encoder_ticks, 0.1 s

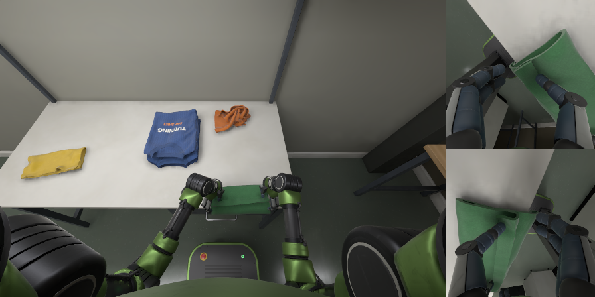R joints 4 -17 111 18 -73 151, 359 -210 838, -25 0 -97, -88 -42 23, 50, tips 0 -34 146, 12 33 147, -12 33 146. L joints -26 -12 106 16 -68 165, 347 43 837, -25 0 -97, 72 -66 -19, 50, tips 0 34 145, 12 -33 146, -12 -33 147. Torso joints 713. Base. Head 0 57. Camera 102 0 1705, 54 0 -84, 0 -100 0
2091,1858,3308,2249,1217,3771,50,0,-34,146,12,33,147,-12,33,146,1752,1908,3257,2232,1272,3928,50,0,34,145,12,-33,146,-12,-33,147,713,0,0,2048,2048,2700

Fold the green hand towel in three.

2094,1825,3331,2251,1223,3765,51,0,-34,146,12,34,147,-12,34,146,1738,1884,3277,2235,1276,3931,50,0,34,145,12,-34,147,-12,-33,147,713,0,0,2048,2048,2700
